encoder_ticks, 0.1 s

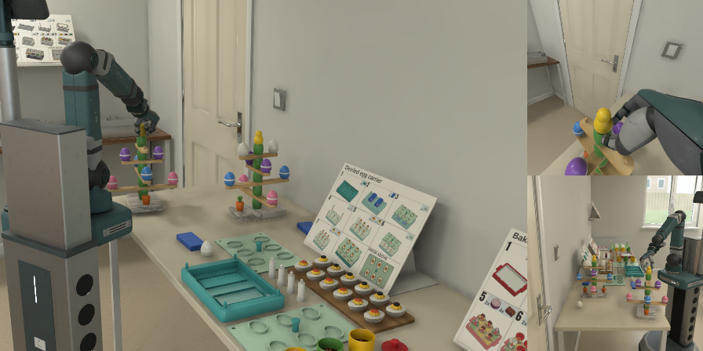R joints -19 -9 129 13 46, 496 183 289, 16 51 -85, 96 -29 0, 12, tips 16 28 124, 15 67 125, 6 43 69. Torso joints 576. Base. Camera -1128 -1308 745, 83 49 -27, 52 -86 3
1837,1941,3517,2192,2575,12,16,28,124,15,67,125,6,43,69,576,0,0,2048

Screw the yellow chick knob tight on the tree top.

1837,1942,3517,2189,2579,30,15,18,124,15,81,126,6,43,71,576,0,0,2048
